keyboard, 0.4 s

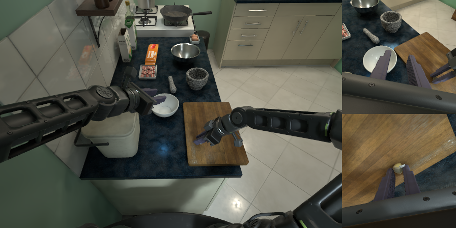R 122 668 427, -46 86 21, -48 -4 -88, 18. L -47 436 467, 48 55 69, 74 16 -65, 33. Camera 705, 0 75 66, 100 0 0

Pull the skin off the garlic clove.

R> x8
